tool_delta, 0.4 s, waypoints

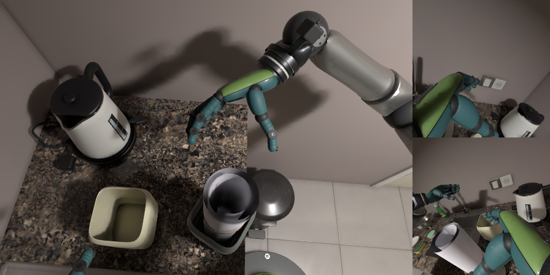R 46 435 186, -9 48 -87, -99 2 11, 96, tips 16 -22 117, 21 116 118, 4 117 120, -13 117 116, -28 112 97. L -213 395 -3, -21 50 84, 98 13 17, 96, tips 15 12 123, 21 -106 124, 4 -106 125, -13 -107 122, -28 -104 102. Camera 1667, 1 91 41, 100 -1 0

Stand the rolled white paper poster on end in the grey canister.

R503500483500500500500t500499500i500500500m500500500r500500500l500501499 L500500500
